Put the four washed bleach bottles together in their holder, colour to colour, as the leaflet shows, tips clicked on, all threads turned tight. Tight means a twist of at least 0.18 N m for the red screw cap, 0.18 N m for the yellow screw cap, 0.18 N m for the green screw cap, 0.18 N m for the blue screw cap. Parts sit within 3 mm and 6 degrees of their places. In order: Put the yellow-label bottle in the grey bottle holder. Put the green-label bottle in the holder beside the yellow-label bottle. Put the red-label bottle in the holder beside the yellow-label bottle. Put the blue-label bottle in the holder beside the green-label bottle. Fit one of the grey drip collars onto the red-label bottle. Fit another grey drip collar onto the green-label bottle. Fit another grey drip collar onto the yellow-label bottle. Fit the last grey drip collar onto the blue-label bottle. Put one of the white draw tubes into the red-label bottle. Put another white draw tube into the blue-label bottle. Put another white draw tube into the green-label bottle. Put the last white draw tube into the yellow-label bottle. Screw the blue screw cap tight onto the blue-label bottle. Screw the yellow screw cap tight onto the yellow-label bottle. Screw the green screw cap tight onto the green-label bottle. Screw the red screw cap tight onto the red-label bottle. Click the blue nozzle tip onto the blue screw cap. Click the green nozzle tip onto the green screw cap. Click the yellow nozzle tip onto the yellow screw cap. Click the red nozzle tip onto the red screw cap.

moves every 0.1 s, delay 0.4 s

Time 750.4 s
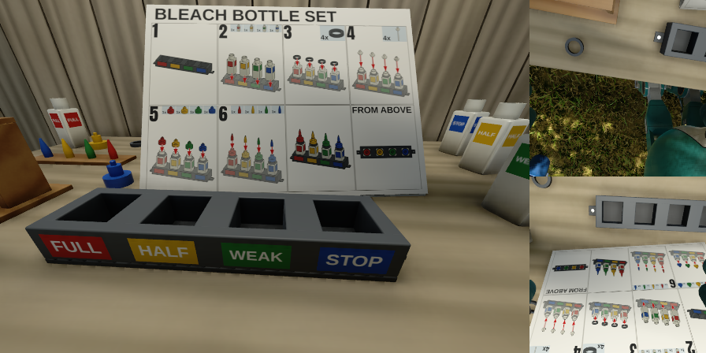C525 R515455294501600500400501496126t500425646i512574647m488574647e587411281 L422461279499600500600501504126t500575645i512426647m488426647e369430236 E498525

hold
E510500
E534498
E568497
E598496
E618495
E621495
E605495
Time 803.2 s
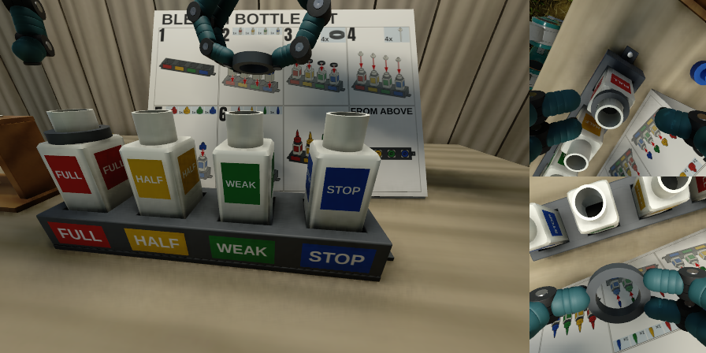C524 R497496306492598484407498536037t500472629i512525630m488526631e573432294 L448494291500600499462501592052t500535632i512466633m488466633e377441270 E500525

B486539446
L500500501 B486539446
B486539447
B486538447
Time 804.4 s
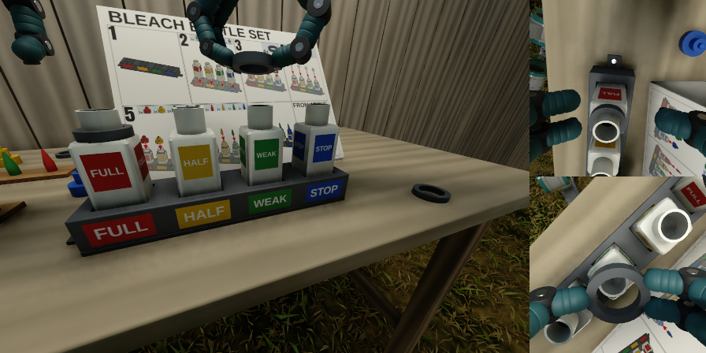C524 R497496306492598484407498536037t500472629i512525630m488526631e574432295 L448494291500600500462500592052t500535632i512466633m488466633e377441270 E500525

B494514482
B496509487
B498505493
hold
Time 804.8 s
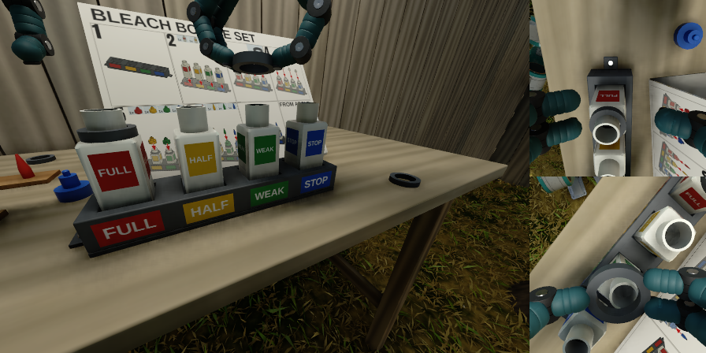C524 R497496306492598484407498536037t500472629i512525630m488526631e574432295 L448494291500600500462500592052t500535632i512466633m488466633e378441269 E500525

hold
hold
hold
R500500501 L492503506
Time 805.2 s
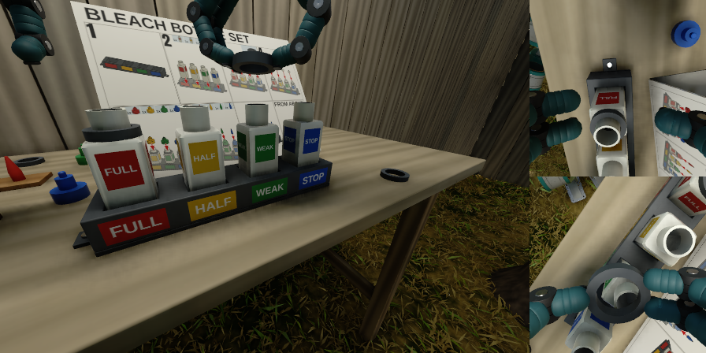C524 R497496306492598484407498536037t500472629i512525630m488526631e574432296 L448494291500600500462500592052t500535632i512466633m488466633e378441269 E500525

R500501502500501500500 L483507514
R500502503 L473511522
R500502504500501500500 L467513527500501500500
R500502505500501500500 L462514530
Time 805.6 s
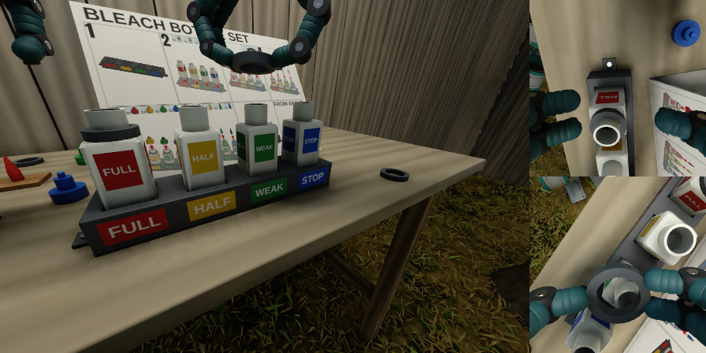C524 R497496306492598484407498536037t500472629i512525630m488526631e573432296 L448494292500600500462500592052t500535632i512466633m488466633e377441268 E500525

R500502505500501500500 L460514531
R500503506500502500500 L459513530
R500503507500503500500 L459513529500501500500
R501503507500503500500 L458513529
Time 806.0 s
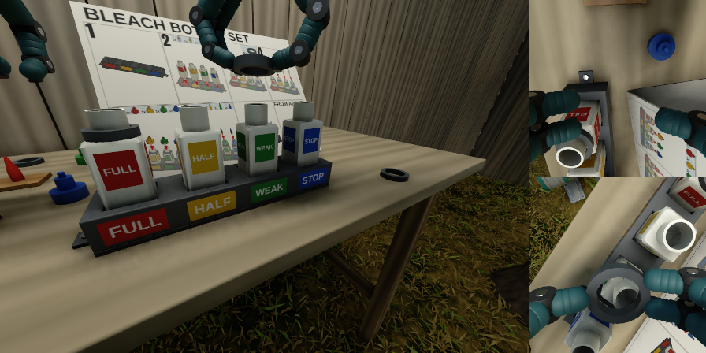C524 R497496308492598484407498537037t500472629i512525630m488526631e573432297 L436499302500600499463501593052t500535632i512466633m488466633e372445262 E500525

R501503507500503500500 L459514529
R500504508500503500500 L459514528e500502501
R500504508500503500500 L459515528
R500503507 L459514527501501501500
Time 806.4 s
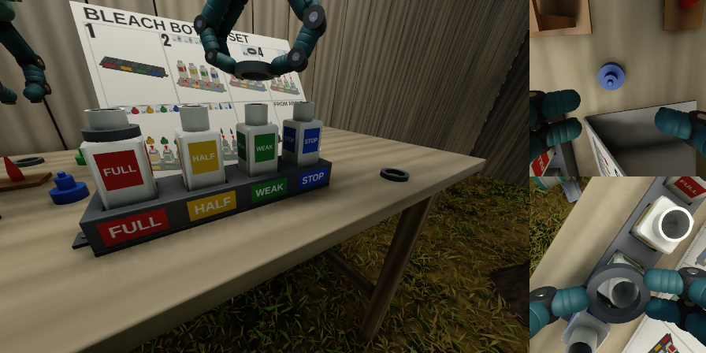C524 R497497310491598484408498540037t500472629i512525630m488526631e573433297 L418504315501600499463502593052t500535632i512466633m488466633e370447259 E500525

R500503507500501500500 L458515526
R500504505 L458515526
R500505502500501500500 L458515527
R500504501 L460514526
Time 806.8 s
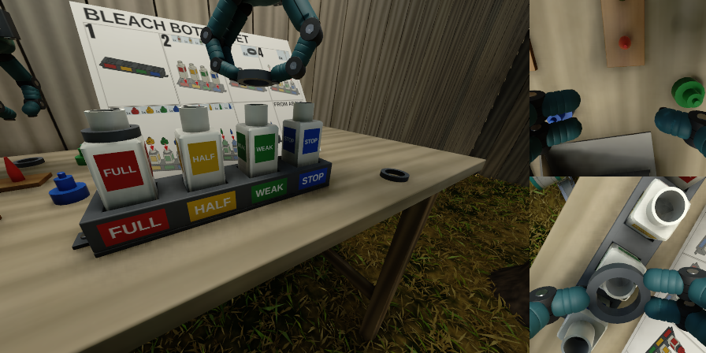C524 R497499314490598484410498544037t500472629i512525630m488526631e573435298 L400511327501600498464502593052t500535632i512466633m488466633e370450260 E500525

R500504500 L462513523500501501500
R500503500 L471510518
R500502500 L480507513
R500501500 L490504506
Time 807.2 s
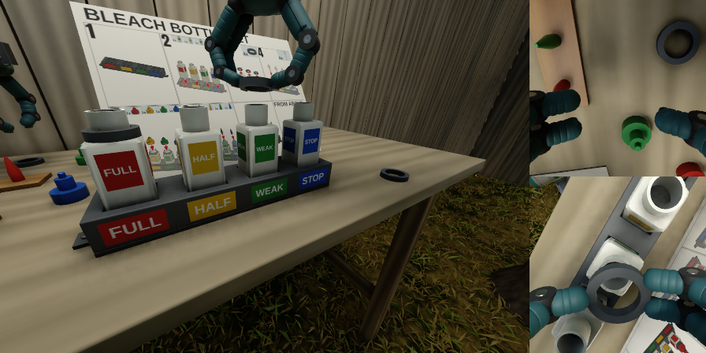C524 R497501315490598484411498545037t500472629i512525630m488526631e572436298 L382517338501600498464502593052t500535632i512466633m488466633e373455267 E500525

L497501502
hold
hold
R500500498 L500509500
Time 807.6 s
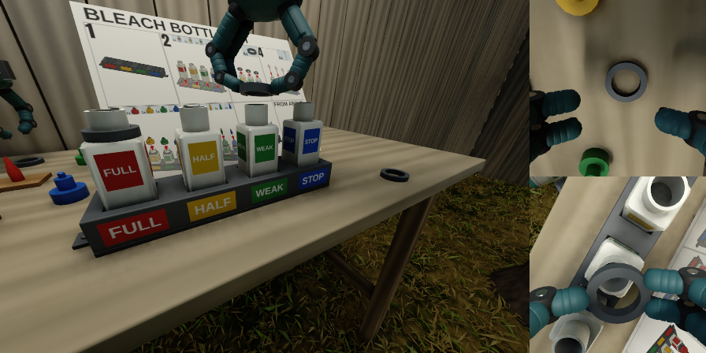C524 R497502315490598484411498545037t500472629i512525630m488526631e572436298 L370521345501600498465502594052t500535632i512466633m488466633e377458273 E500525

R501501496500500501500 L500519501
R500505497 L501527501
R500507498 L501530501t500495497i500504497m500504497
R499506497 L500527501t500494497i500505497m500505497
